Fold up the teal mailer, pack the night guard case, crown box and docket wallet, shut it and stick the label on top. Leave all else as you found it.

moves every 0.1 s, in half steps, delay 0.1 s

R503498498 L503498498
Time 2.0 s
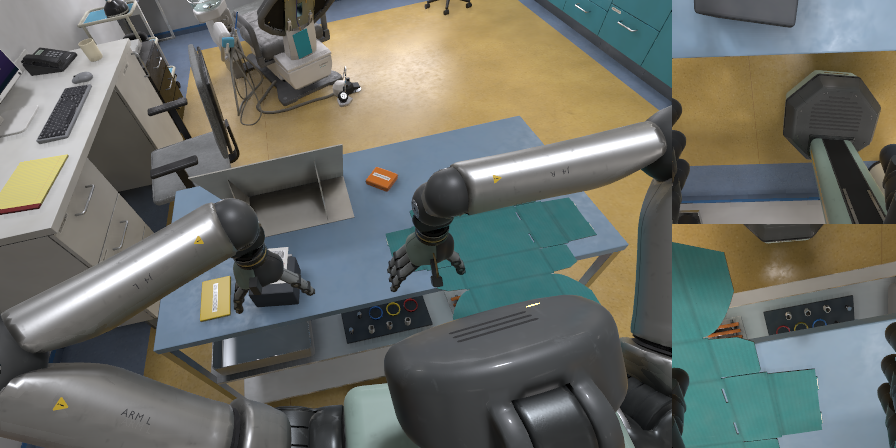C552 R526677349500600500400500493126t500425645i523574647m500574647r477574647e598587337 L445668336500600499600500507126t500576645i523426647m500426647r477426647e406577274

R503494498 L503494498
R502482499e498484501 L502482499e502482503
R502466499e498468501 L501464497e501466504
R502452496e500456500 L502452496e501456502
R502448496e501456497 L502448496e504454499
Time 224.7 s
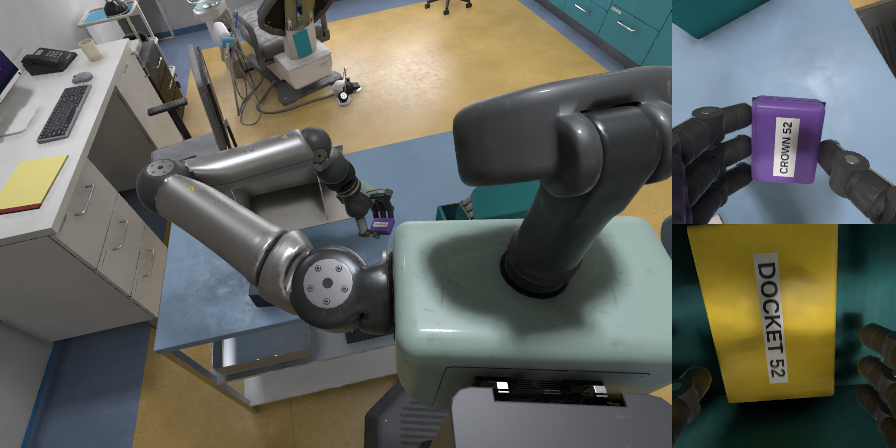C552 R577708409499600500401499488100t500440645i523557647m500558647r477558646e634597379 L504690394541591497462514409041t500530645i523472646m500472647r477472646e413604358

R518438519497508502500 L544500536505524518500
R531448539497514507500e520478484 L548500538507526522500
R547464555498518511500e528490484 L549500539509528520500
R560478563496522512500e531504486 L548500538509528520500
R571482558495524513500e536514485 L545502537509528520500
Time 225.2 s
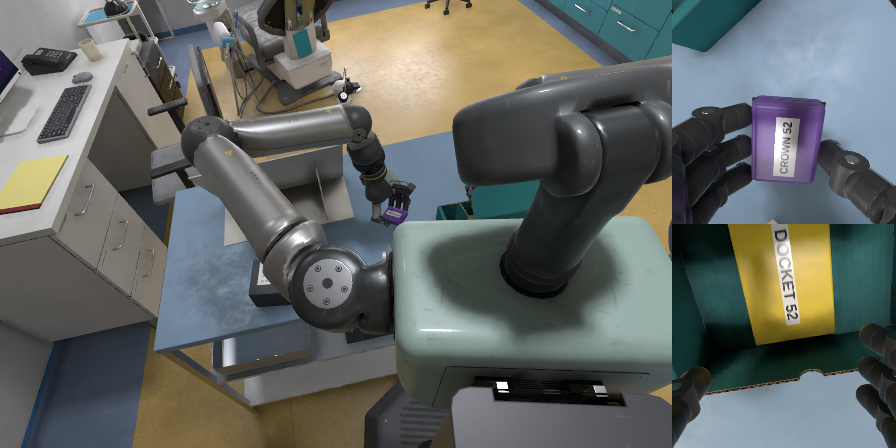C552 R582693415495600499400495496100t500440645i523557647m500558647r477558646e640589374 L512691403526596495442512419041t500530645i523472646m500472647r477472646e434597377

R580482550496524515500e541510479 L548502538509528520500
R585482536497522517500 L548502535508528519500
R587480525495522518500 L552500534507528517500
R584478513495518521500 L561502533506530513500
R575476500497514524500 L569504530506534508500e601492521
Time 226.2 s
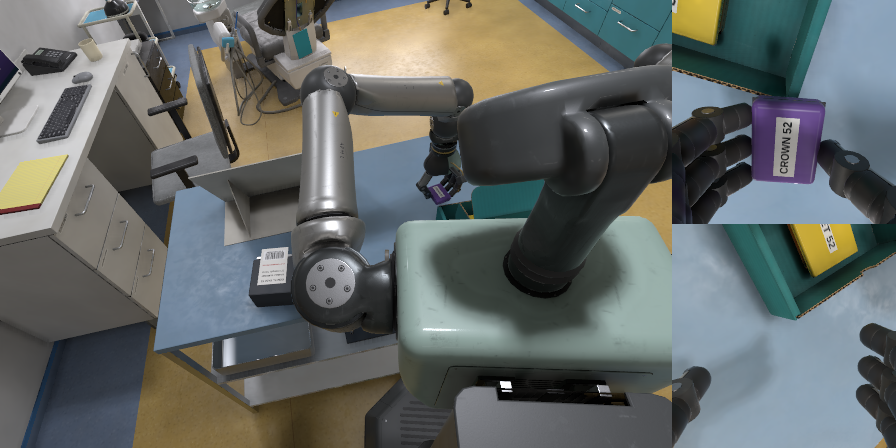C552 R621681425452588498415454526100t500440645i523557647m500558647r477558646e669597353 L548693423501600500405501469041t500530645i523472646m500472647r477472646e486592393

R536476461501498538500 L585502476502524499500e583502490
R532476459503498537500 L578502462500518500500
R527478455506498537500 L571504452499510498500
R520480448508498536500 L565506439501504497500
R514484442510498537500 L555506436
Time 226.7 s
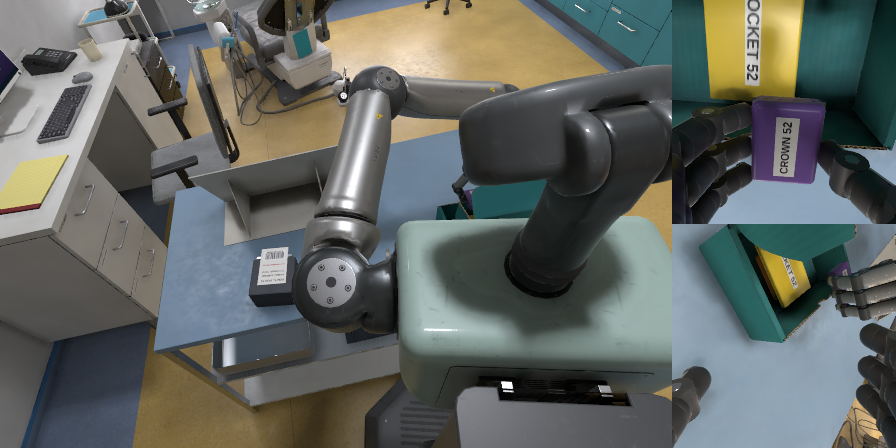C552 R630675415424565500437426522100t500440645i523557647m500558647r477558646e680604337 L571694416501600500401501488041t500530645i523472646m500472647r477472646e506593390

R510484440512500535500 L531504457
R508486437513500537500
R504486439515498536500
R504488439514498534500 L496498501
R504486439514498534500
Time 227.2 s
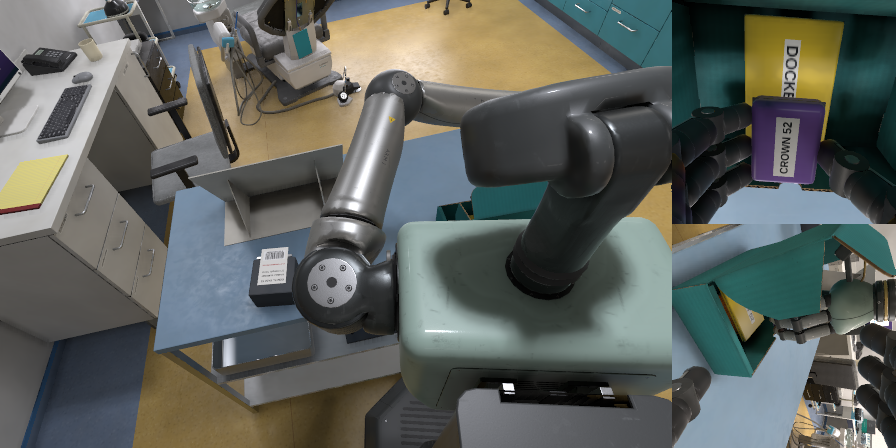C552 R634670398407536505465407511100t500440645i523557647m500558647r477558646e687614317 L579696407501600500401501488041t500530645i523472646m500472647r477472646e512595389

R506486438515498536500
R506488445511500531500
R504490456510500525500
R502490460509500523500
R500492471506498515500
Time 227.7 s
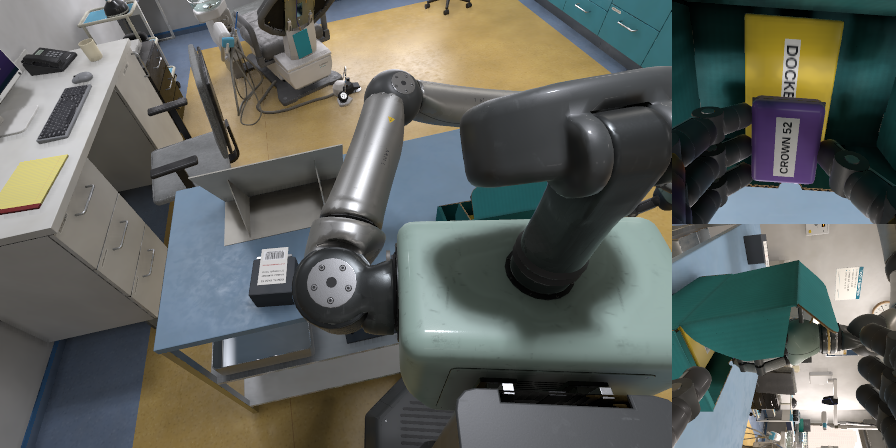C552 R635667384400507507493400499100t500440645i523557647m500558647r477558646e689619302 L579695407501600500401501488041t500530645i523472646m500472647r477472646e512595389

hold
hold
Li500506499m500506499r500505500
hold
hold
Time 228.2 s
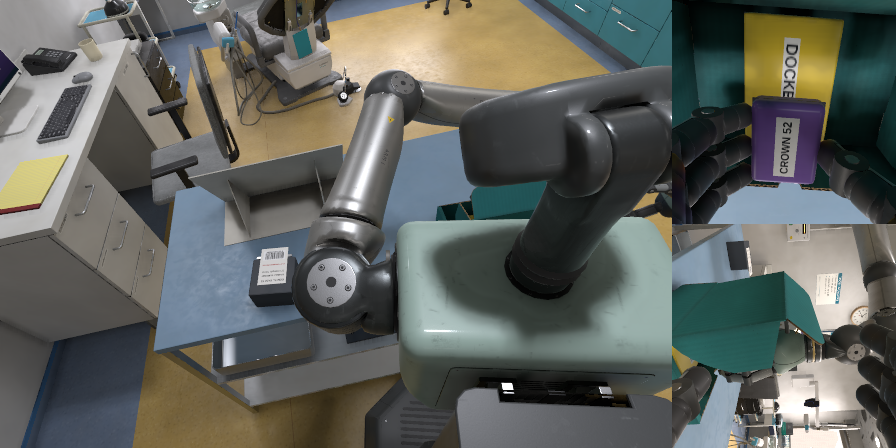C552 R635666381400500506500400497100t500440645i523557647m500558647r477558646e689619300 L579696408501600500401501488041t500530645i523472646m500472647r477472646e512595389

R495496493
L496498498
R497496495
hold
L498498497
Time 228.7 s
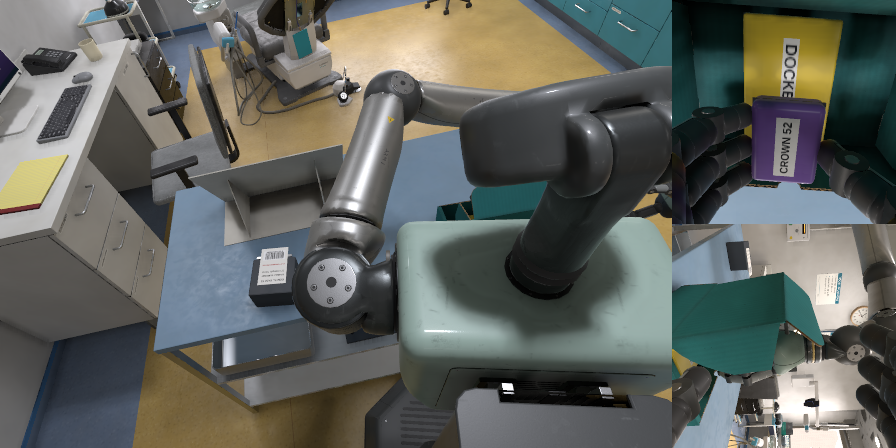C552 R635666380400500506500400497100t500440645i523557647m500558647r477558646e689619299 L578696407501600500401501488041t500530645i523472646m500472647r477472647e511595389

L498500497
L497514495
L495528493
L495538493
L498540497
L499538498
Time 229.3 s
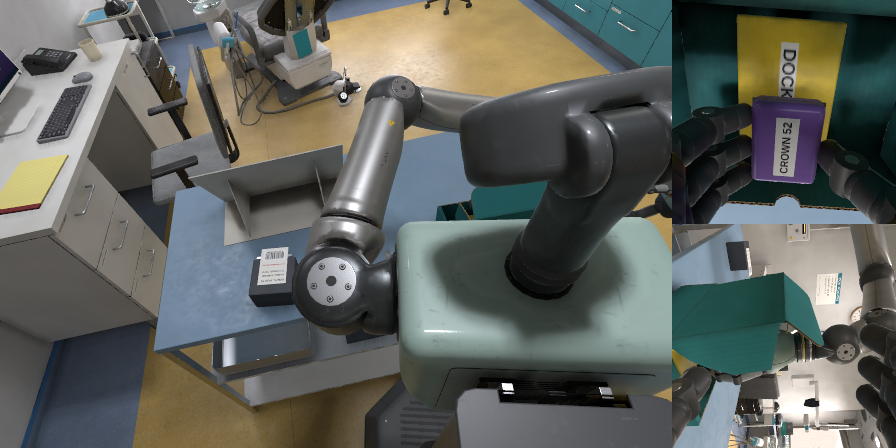C552 R635666380400500506500400497100t500440645i523557647m500558647r477558646e689619299 L578701407501600500401501488041t500530645i523472646m500472647r477472647e512598390

L498532497e513516498
L496518498e511508498
hold
hold
hold
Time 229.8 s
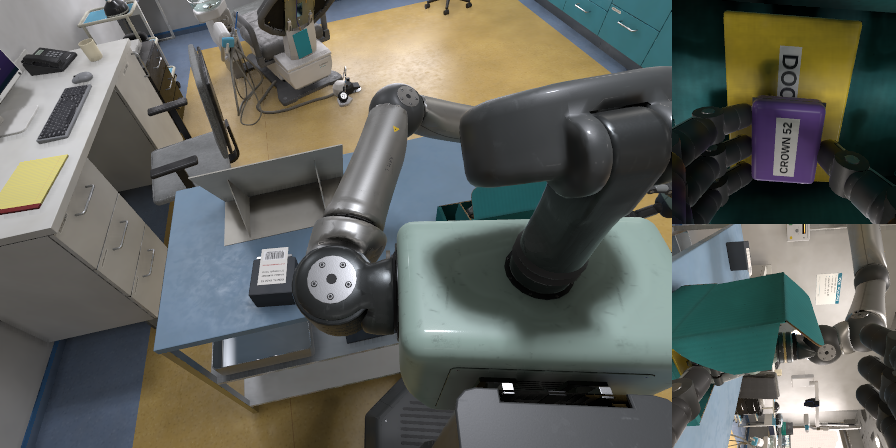C552 R635666380400500506500400497100t500440645i523557647m500558647r477558646e689619299 L578708407501600500401501488041t500530645i523472646m500472647r477472647e513602390

hold
L499502498
L499506498
L498508497
L496508498
L496508498
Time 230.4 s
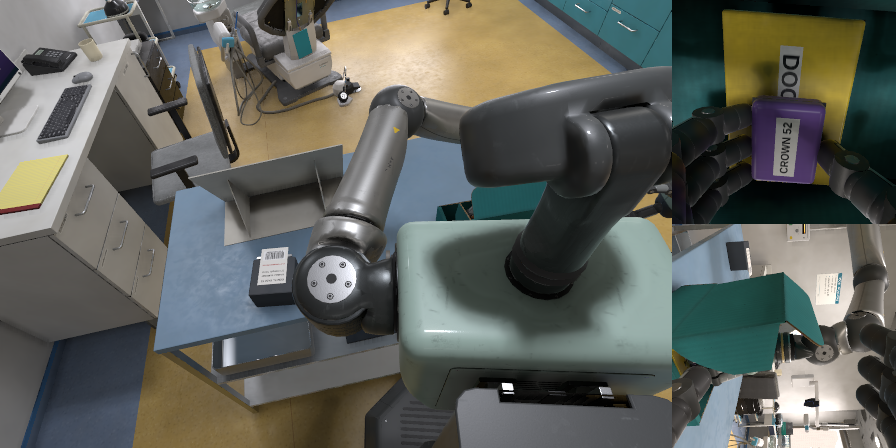C552 R635666380400500506500400497100t500440645i523557647m500558647r477558646e689619299 L578710407501600500401501488041t500530645i523472646m500472647r477472647e513603390

L498498497
hold
hold
L497498499
hold
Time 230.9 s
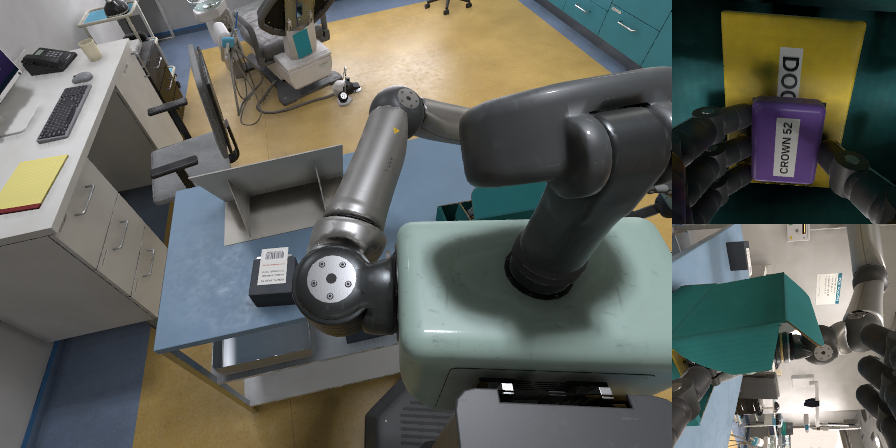C552 R635666380400500506500400497100t500440645i523557647m500558647r477558646e689619299 L578710407501600500401501488041t500530645i523472646m500472647r477472647e513603390

hold
Lt500493499i500504499m500504499r500504499
Lt500498500i500501500m500501500r500501500
Lt500501500i500499500m500499500r500499500
hold
Lt500501500i500499500m500499500r500499500
Li500499500m500499500r500499500
Lt500503500i500497500m500497500r500497500
Lt500507500i500493500m500493500r500492500
Lt500508500i500492500m500492500r500491500
Lt500506500r500493500
Lt500503500
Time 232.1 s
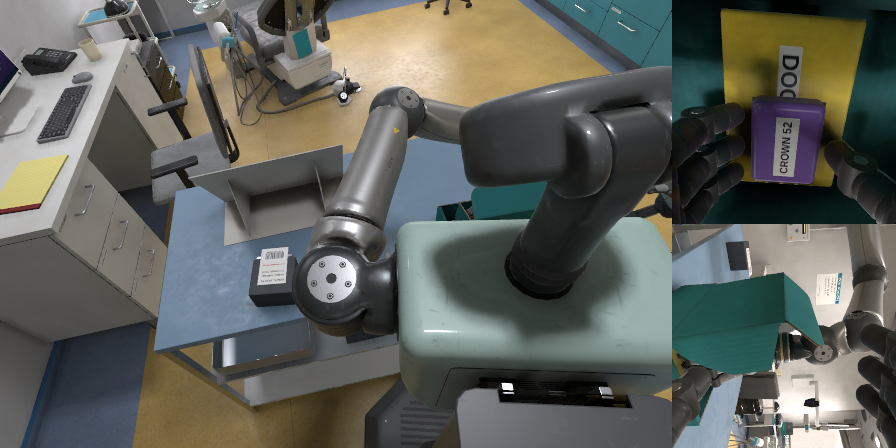C552 R635666380400500506500400497100t500440645i523557647m500558647r477558646e689619299 L578710407501600500401501488056t500538645i523464647m500464647r477464647e513603390

hold
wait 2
R459498494t500504500i500496500m500497500r500496500 L497478499t500503500i500496500m500496500r500497500
R423498490t500506500i500495500m500495500r500494500 L496456501t500505500i500495500m500495500r500495500
R416496487i500495500 L492438503500500500500m500495500
R430496490i500496500m500495500r500496500 L486432507500498500500
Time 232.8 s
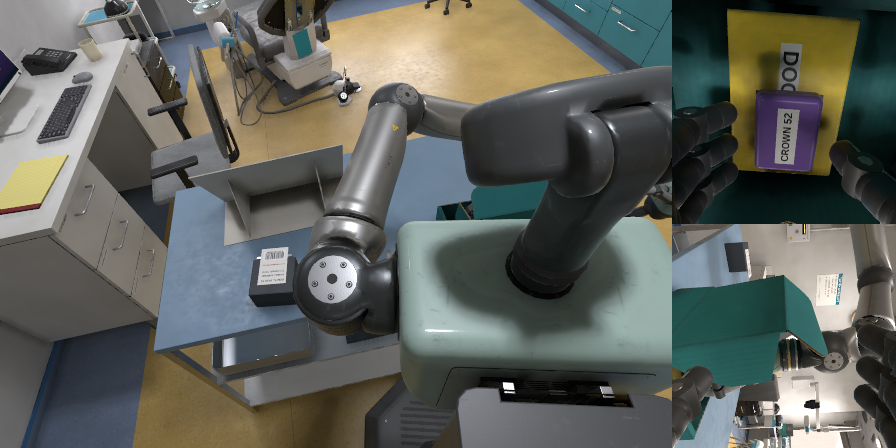C552 R627666380400500506500400497096t500443645i523555647m500556647r477555646e689619299 L578705407501600500401501488064t500541645i523460647m500460647r477460647e512600390

R458498492 L466446528499490496500
Rt500502500 L443464551499482491500
Rt500501500i500498500m500498500r500497500 L423474562500476486500e406488515
Rt500509501i500494501m500495501r500494501 L412480555499474484500
Rt500501500i500499500m500500501r500500501 L404480536499476484500
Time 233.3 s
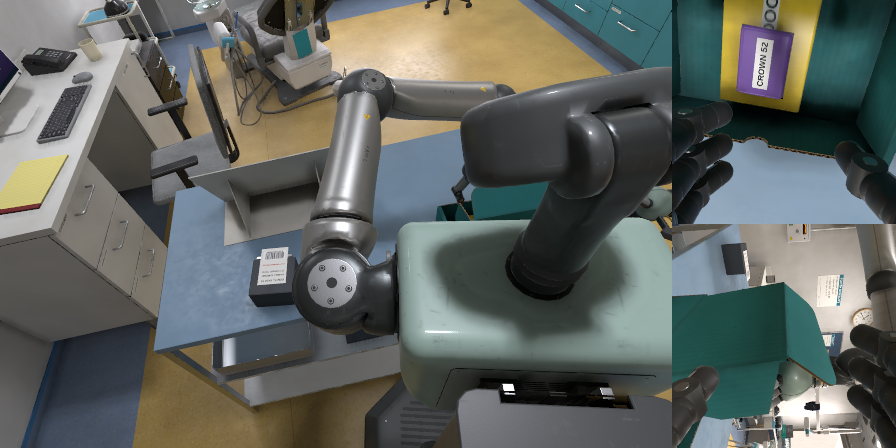C552 R618666379400500506500400497087t500446645i523551646m500551647r477551646e689619299 L567693417508600501403508476069t500544645i523458647m500457647r477457647e496594392

Ri500501500m500501500r500501500 L400480520498476482500
L403480510496474481500e370506487
L414484505495474482500e386506478
Rr500501500 L438490501489476481500
R499498498 L462496497486476480500
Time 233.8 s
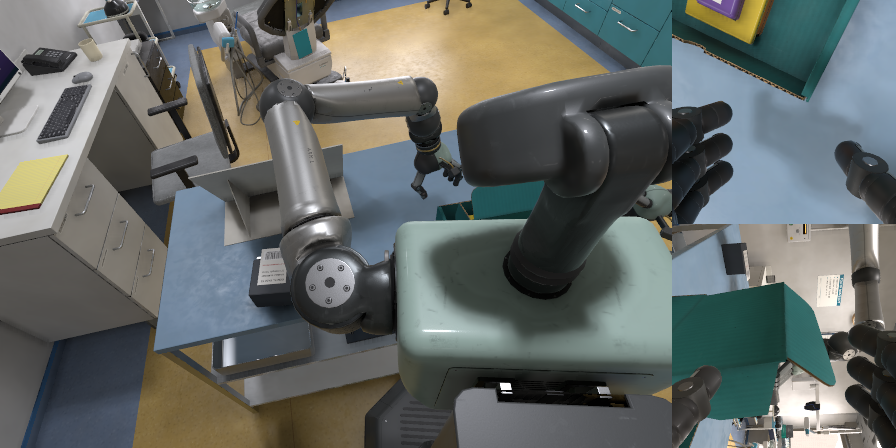C552 R618666379400500506500400497086t500448645i523550647m500551647r477550647e689619298 L542688423524597502414522454069t500544645i523458647m500457647r477457647e462594390

L481500494484474480500
L492502491482474481500
L496504491482476481500
L498504489481476479500
L495504489481474479500
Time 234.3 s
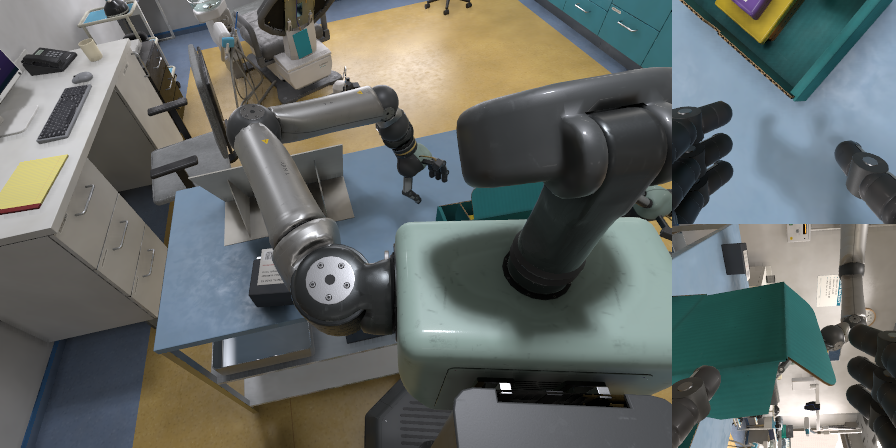C552 R618666379400500506500400497086t500447645i523550647m500551647r477551647e689619298 L538688422540591496431527433069t500544645i523458647m500457647r477457647e446603386

L496504491483474478500
L496504491483474478500
L496504491481474479500
L498504489481476479500
L497506488481476479500e467534476
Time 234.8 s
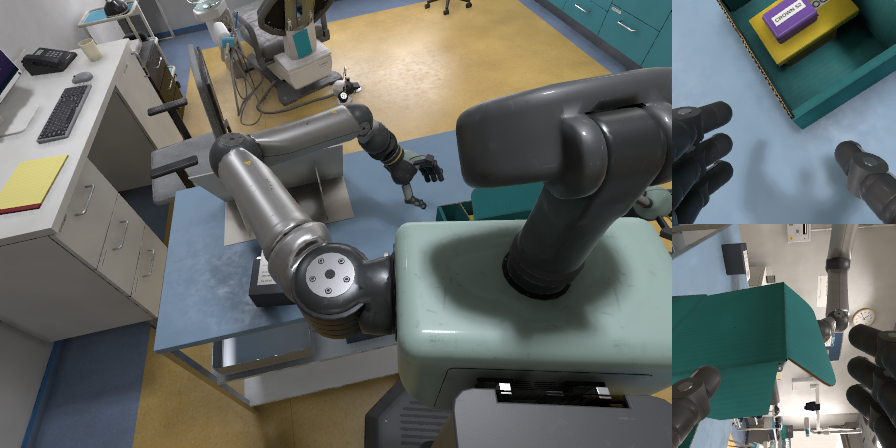C552 R618666379400500506500400497086t500447645i523550647m500551647r477551647e689619298 L538689419561579493458524413069t500544645i523458647m500457647r477457647e435613381

L497504488483474478500e465532473
L497504488483474478500e468534474
L498504489483474478500
L496506491481474479500
L497506488481474479500
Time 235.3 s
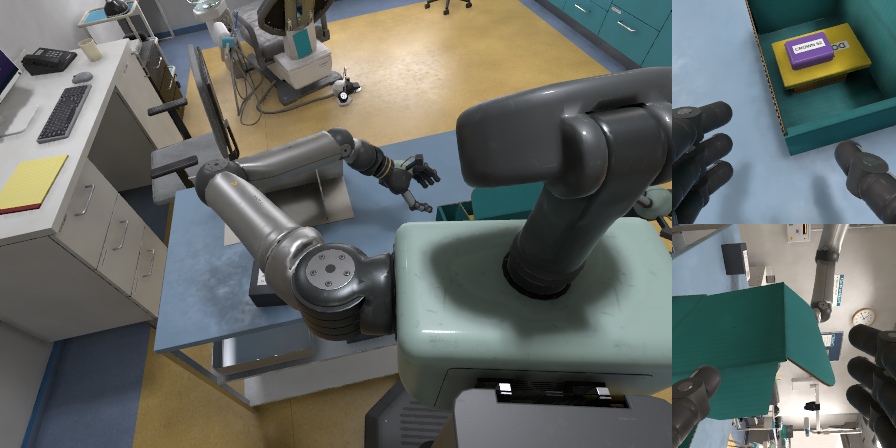C552 R618666379400500506500400497086t500447645i523550647m500551647r477551647e689619298 L538690417576565497484514402069t500544645i523458647m500457647r477457647e426622373

L498504489483474478500
L498504487483474478500
L499506488484476480500
L506514491486480483500
L513520494489486488500
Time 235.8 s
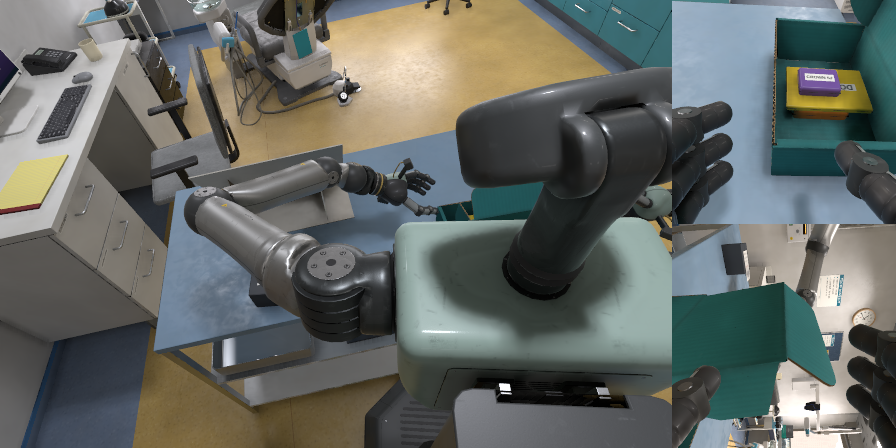C552 R618666379400500506500400497086t500447645i523550647m500551647r477551647e689619299 L538691414586550505507498400069t500544645i523458647m500457647r477457647e419631364

L522528497494492492500
L527534501
L517522500
L506506498e510500510
hold
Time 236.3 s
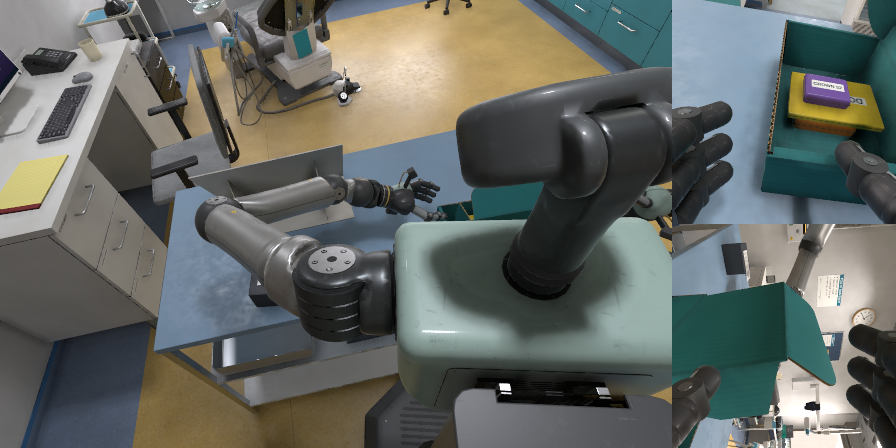C552 R618666379400500506500400497086t500447645i523550647m500551647r477551647e689619299 L544698414589544510515491402069t500544645i523458647m500457647r477457647e422638365

hold
hold
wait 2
R498500501 L497498499
hold
hold
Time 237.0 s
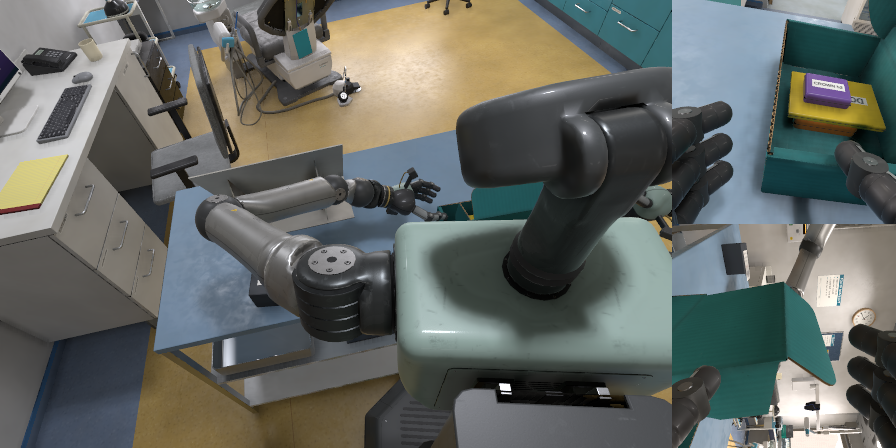C552 R618666379400500506500400497086t500447645i523550647m500551647r477551647e689619299 L544698414589544510516491402069t500544645i523458647m500457647r477457647e422637365

hold
R477498494 L498506497
R456498492 L499514496
R448498492 L498516494
R449498493 L498514494
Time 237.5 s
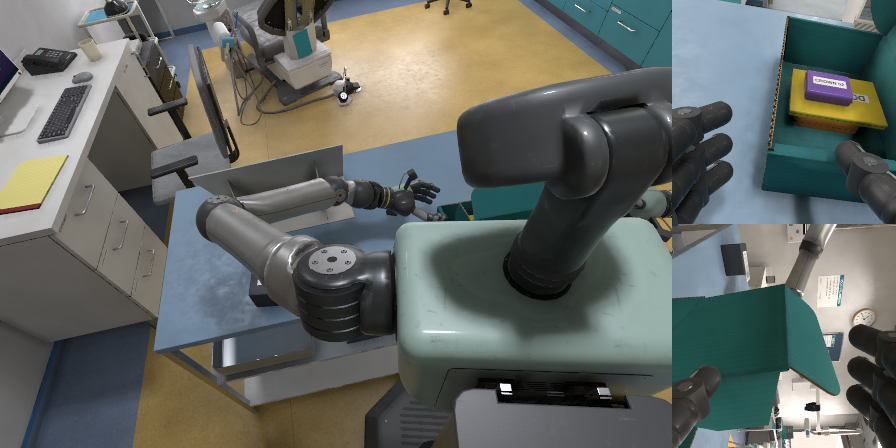C552 R613666378400500506500400497086t500447645i523551647m500551647r477551647e689620299 L544700414589544510516491402069t500544645i523458647m500457647r477457647e422638365

R448498492 L499514496
R453500491 L499520496
R469500494 L498526497
L497532495t500501500
hold
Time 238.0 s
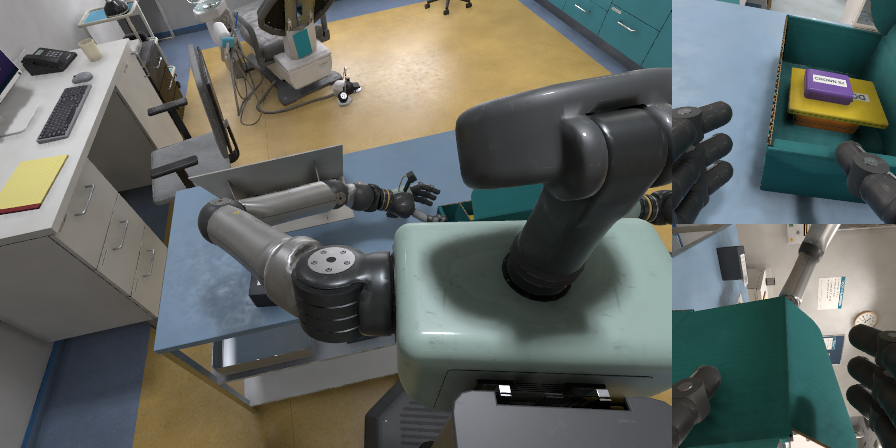C552 R601666377400500506500400497086t500447645i523551647m500551647r477551647e689620302 L544701414590542510515490402069t500544645i523458647m500457647r477457647e423640365

hold
L497530492t500499501
hold
hold
hold
R500498500 Lt500498501
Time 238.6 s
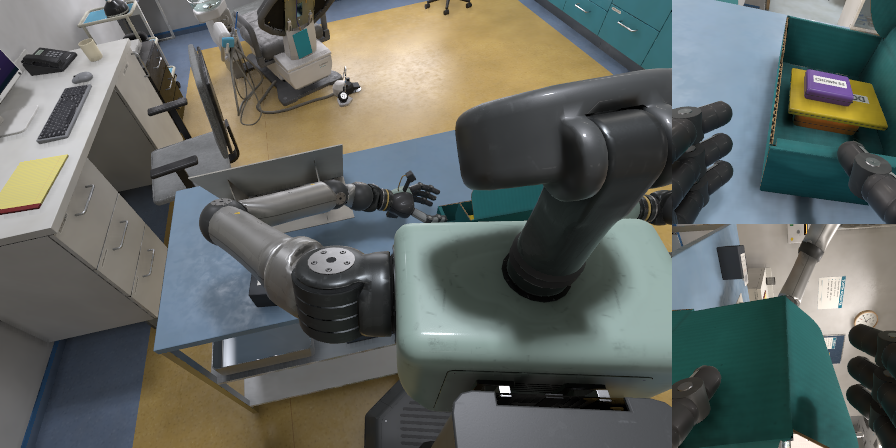C552 R601666377400500506500400497086t500447645i523551647m500551647r477551647e689620302 L544702414591541509515487402071t500546645i523458647m500457647r477457647e423640366

R501498502
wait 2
Lt500498501
hold
R500498510493502500500 Lt500497501
R496498529479502497500
R494498541468504495500
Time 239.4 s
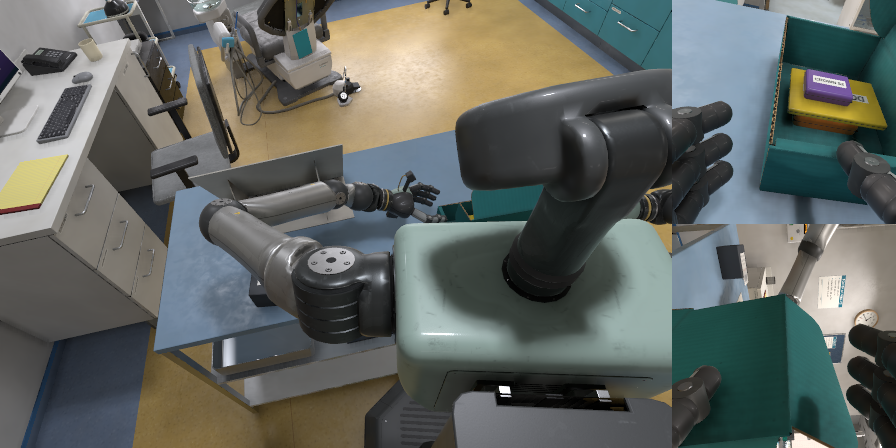C552 R601666378400500506500400499086t500447645i523551647m500551647r477551647e689620302 L544702414591541508515487402070t500545645i523458647m500457647r477457647e423640366

R493498546465504495500
R494498545465506495500
R493500543467506494500
R492502542468508493500
R494506541470512491500
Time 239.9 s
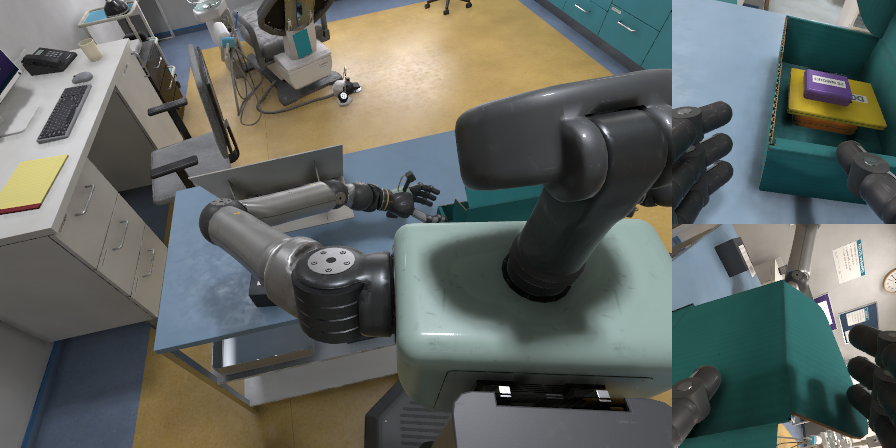C552 R600666388401506509497404528086t500447645i523551647m500551647r477551647e688621310 L544702414591541508515487402070t500545645i523458647m500457647r477457647e423640366

R491508537472512490500e499492523
R491510537472512490500
R491512537472512490500
R490516536470512489500
R489516534471512486500t500501501
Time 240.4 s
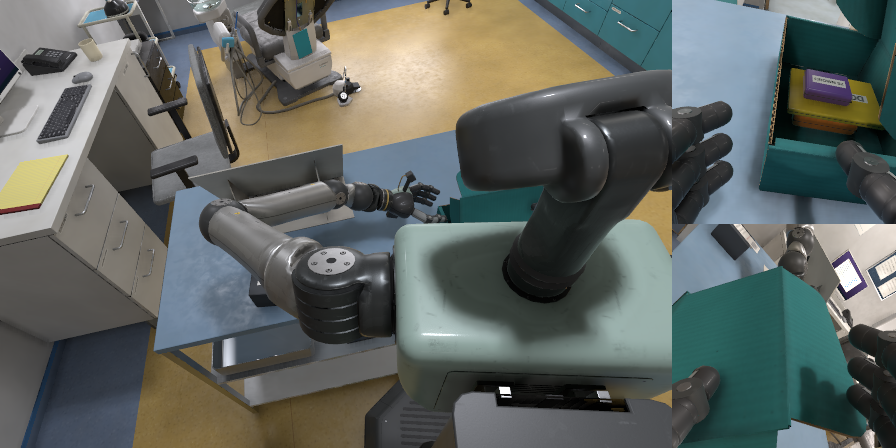C552 R598669400403519516493418557087t500447645i523551647m500551647r477551647e687620316 L544702414591541508515487402070t500545645i523458647m500457647r477457647e423640366

R488518532471512486500
R487520531472510488500 Lt500497501
R489522530470506489500
R490522528469506490500
R491522523467504491500t500502500
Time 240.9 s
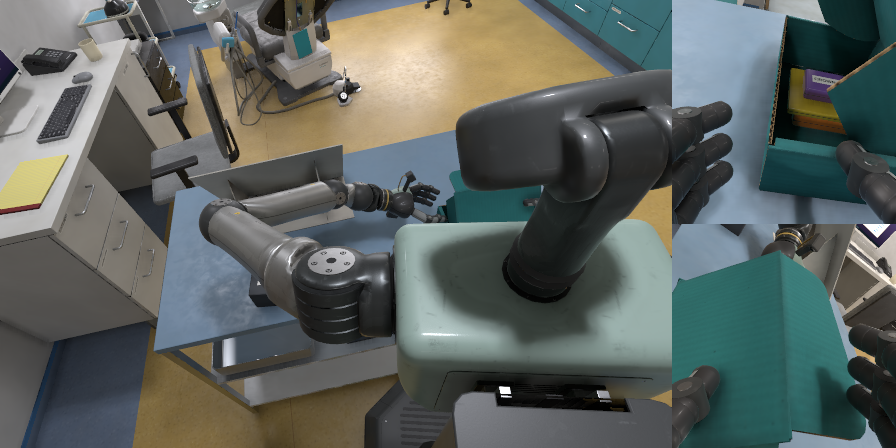C552 R596674408407534517491437577087t500447645i523551647m500551647r477551647e685618326 L544702414591541508515487402070t500545645i523458647m500457647r477457647e423640366

R492520517468502493500
R495518513469502494500
R496518512469500497500
R498518511469500497500e480496545 Lt500497500
R500516510475500495500e480490538
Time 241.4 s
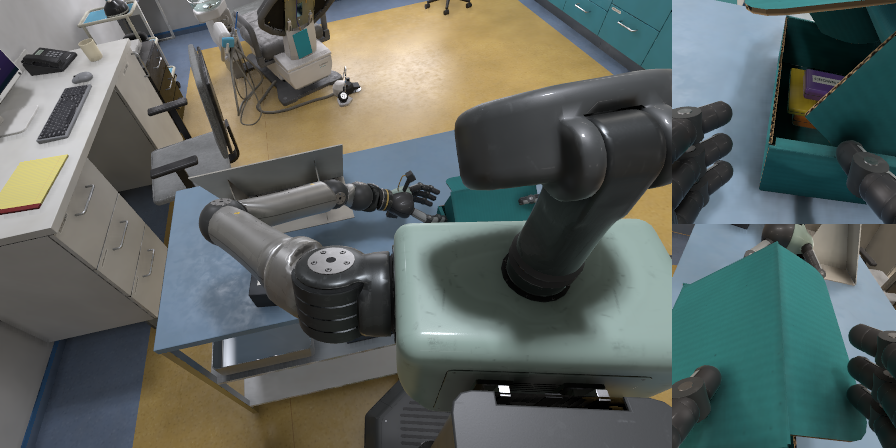C552 R594680414410544506489466594086t500448645i523551647m500551647r477551647e681618337 L544702414591541508515487402070t500545645i523458647m500457647r477457647e423640366

R501506504489500498500t500500499e491496518
Rt500499500r500499500
Lt500496500
hold
hold
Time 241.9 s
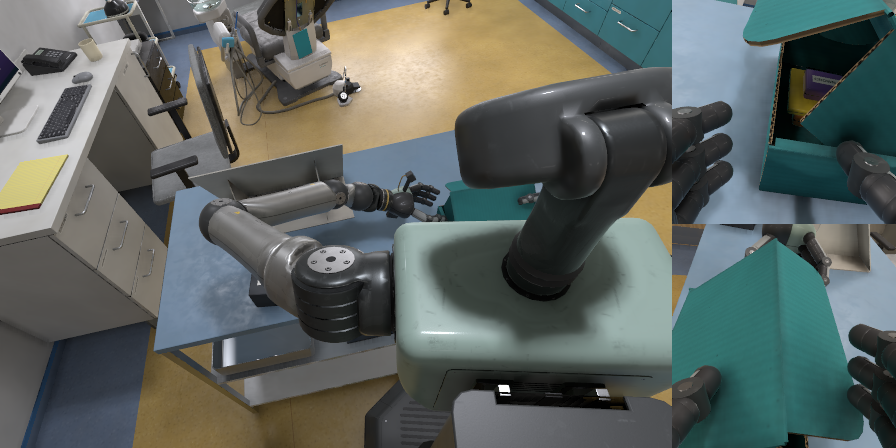C552 R594682415411546501489477597086t500448645i523551647m500551647r477552647e679617341 L544702414591541508515487402070t500545645i523458647m500457647r477457647e423640366

hold
R500502500 Lt500497501
hold
R500502500
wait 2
R501502497497500499500t500502500i500498500m500499500
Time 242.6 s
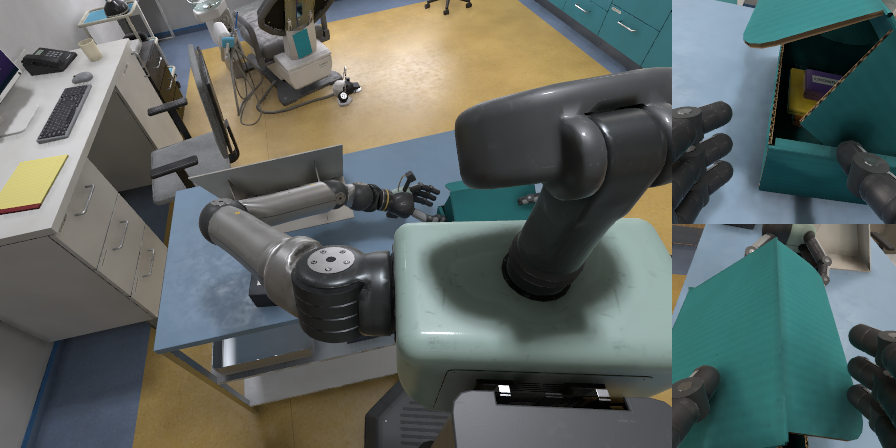C552 R594682415411546501489477597087t500447645i523551647m500551647r477551647e678617342 L544702414591541508515487402070t500545645i523458647m500457647r477457647e423640366

R502504496494500499500t500506500i500495500m500495500
R501504494494500499500t500509500i500491500m500492500
R501502494494500499500t500511500i500489500m500489500r500499500
R501502494i500488500m500488500
R501504494496500501500t500508500i500488500m500488500r500499500
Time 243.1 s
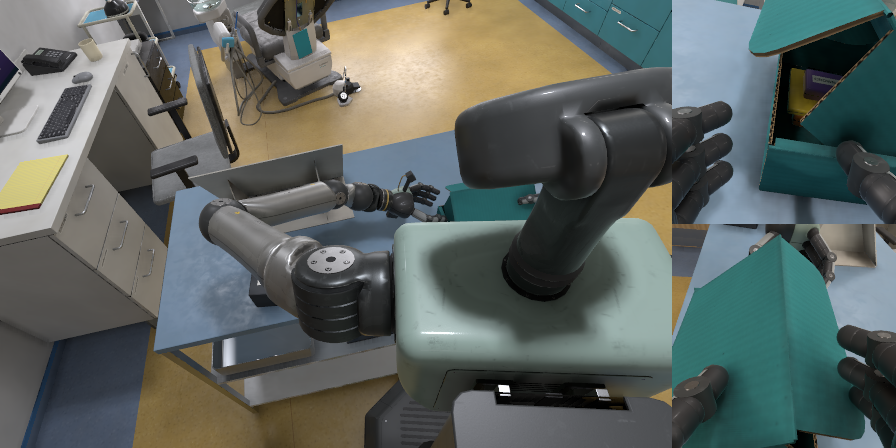C552 R594683414411547499489481598071t500454645i523541647m500542647r477553646e678617342 L544702414591541508515487402070t500545645i523458647m500457647r477457647e423640366

R501504494494500499500i500488500m500488500r500499500
R499504496494500499500t500507500i500494500m500489500
R501504494494500499500t500509500i500495500m500501500
R501504494494500499500t500511500i500496500
R500504493494500499500t500503500i500498500m500495499r500497501
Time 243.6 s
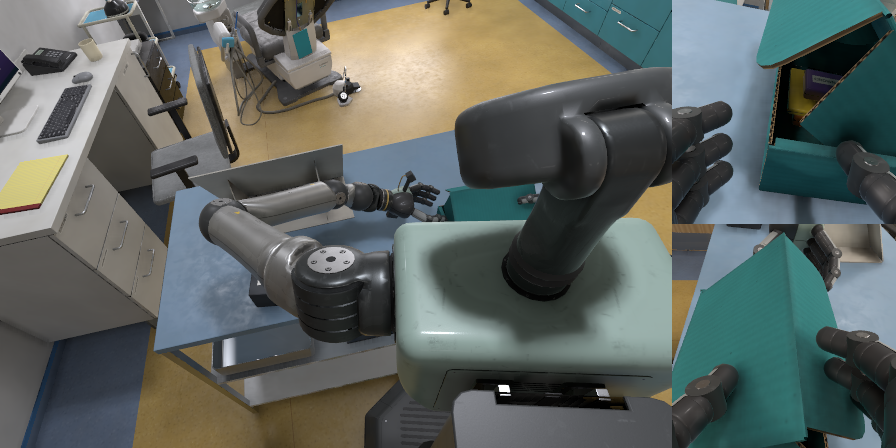C552 R595683413412547497489485598058t500460645i523530647m500535647r477553646e678617342 L544702414591541508515487402070t500545645i523458647m500457647r477457647e423640366

R501504494496500501500t500509498i500495499m500487498r500491501
R501504494496500501500t500515496i500491498m500481497r500485501
R500506493494500499500t500518495i500491497m500481496r500486500 Lt500496500
R501506494494500499500t500520494i500489497m500479495r500487499
R501506494494500499500t500519495i500488497m500479495
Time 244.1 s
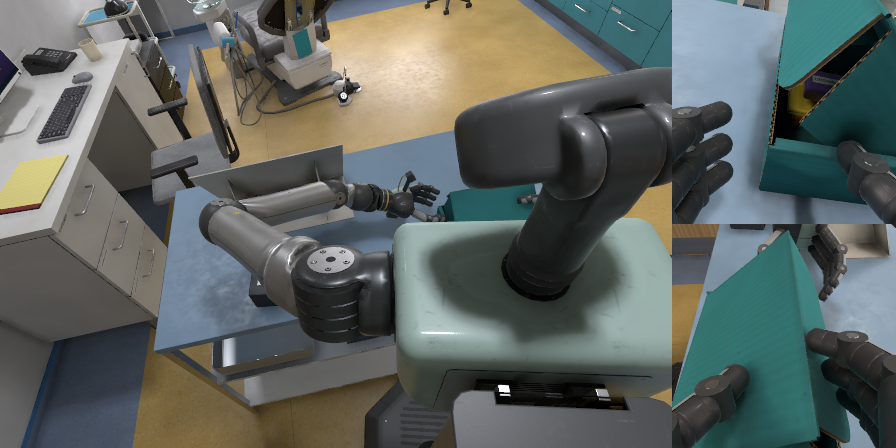C552 R594684411412547495489491599046t500468644i523523645m500532647r477542647e678617342 L544702414591541508515487402070t500545645i523458647m500457647r477457647e423640366

R502510499492500498500t500519495i500486497m500479495
R501516502489500498500i500485497m500481496r500494499
R500522507483498497500
R500526510481498496500t500516496i500484496m500485497
R500520507486500497500 Lt500497501
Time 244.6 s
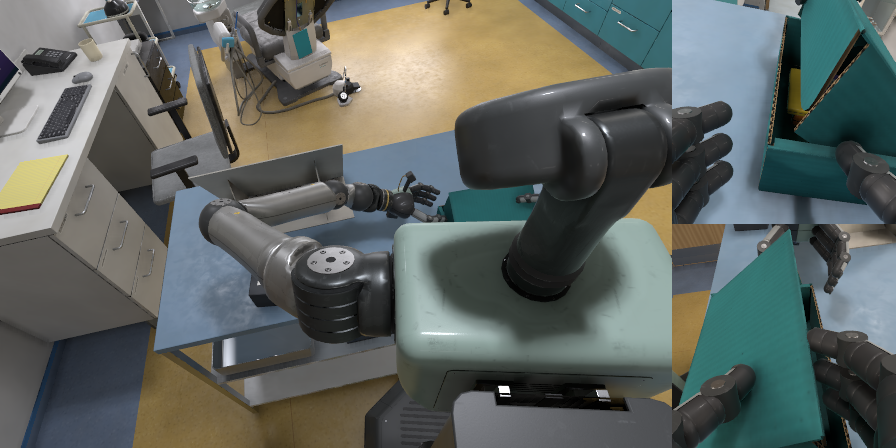C552 R594687412412547489489503599037t500472644i523523646m500526647r477533646e676618347 L544702414591541508515487402070t500544645i523458647m500457647r477457647e423640366

hold
Lt500496501
hold
R501506497502498499500
R501514502494498499500
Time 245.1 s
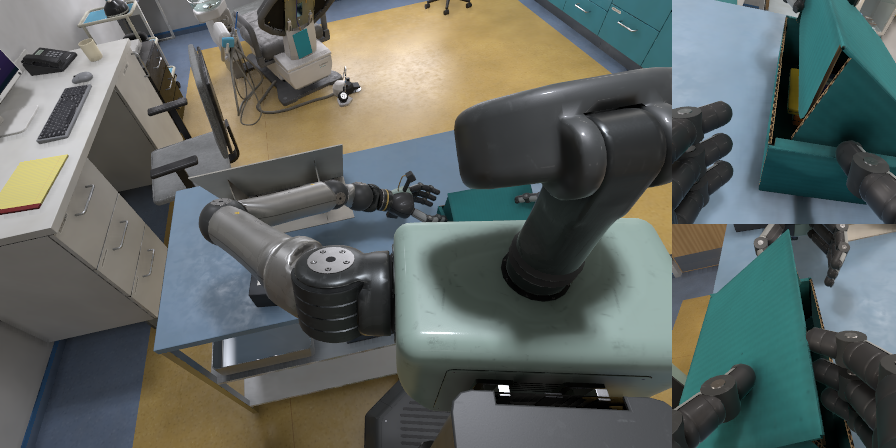C552 R594688413413547487489508599037t500472644i523523646m500526647r477532645e674619349 L544702414591541508515487402070t500545645i523458647m500457647r477457647e423640366

R501522504486498497500
R499526506483498497500
R501524504484498498500
R501518502492500498500
R502510499499500498500
